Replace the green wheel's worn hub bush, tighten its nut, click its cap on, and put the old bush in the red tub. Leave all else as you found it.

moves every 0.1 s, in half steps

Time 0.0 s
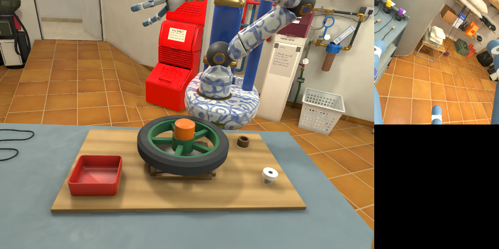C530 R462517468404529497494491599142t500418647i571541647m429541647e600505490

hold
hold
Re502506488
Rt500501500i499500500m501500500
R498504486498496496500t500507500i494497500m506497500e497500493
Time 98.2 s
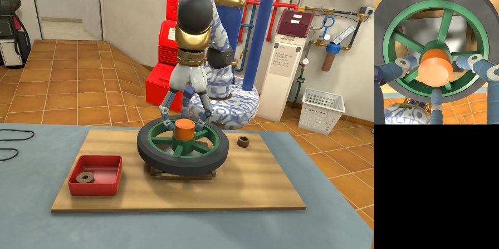C530 R505574384500600500413500549063t500461646i534520647m466520647e504496464

R502436504498500501500e510486513
R501458502e523484508
Re534486499
Re537488495
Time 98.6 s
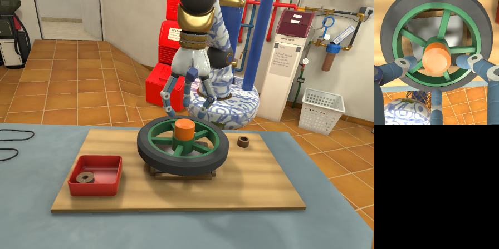C530 R505567384500600499413500549063t500461646i534520647m466520647e508493465

Re536488493
Rt500499501i501501500e534488494
R503476512493500503500t500493501i506503500m495503500
R509440531481500506500t500488500i510506500m490506500
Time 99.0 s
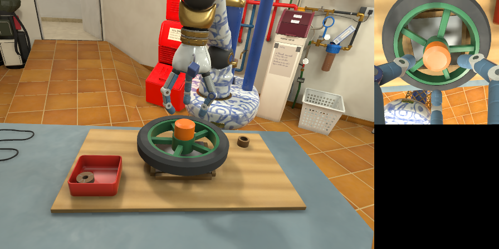C530 R505564385498600495413501549070t500456647i537521647m463521647e516489467

R514424555465500508500t500484500i514508500m486508500
R521434571453500513500t500483500i515509500m484509500
R525448585446500516500t500483500i516509500m484509500
R526458587444500517500t500484500i516509500m484509500
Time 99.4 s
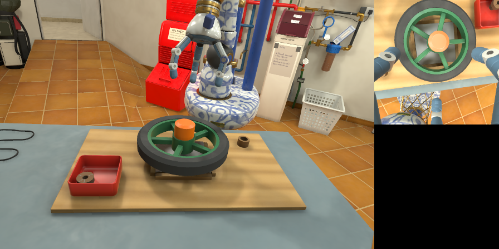C530 R510550400489591460412510547114t500435647i556532647m444532647e537477497

R519466575452500514500t500482499i516509499m485509499
R514476555465500510500t500487500i512507499m488507499e575520601
R507486532478500505500t500492500e535516563
R504494514i503502500
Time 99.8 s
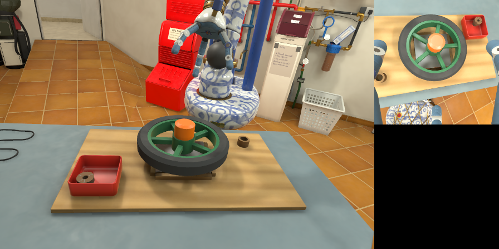C530 R512545410483578439411515544142t500418647i571540646m430541646e557480520

hold
hold
hold
hold
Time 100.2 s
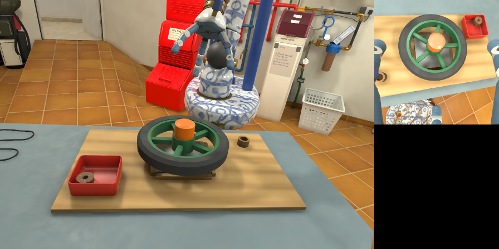C530 R512545410483578440411515544142t500418647i571541647m429541646e557480520

hold
hold
hold
hold
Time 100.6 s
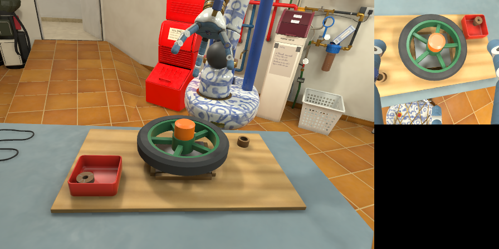C530 R512545410483578440411515544142t500418647i571541647m429541646e557480520

hold
hold
hold
hold
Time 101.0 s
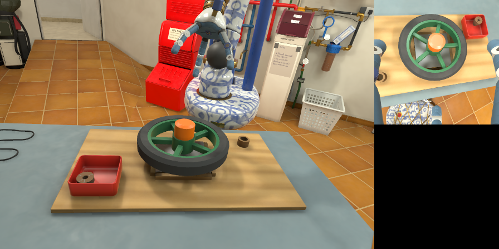C530 R512545410483578440411515544142t500418647i571541647m429541646e557480520

done
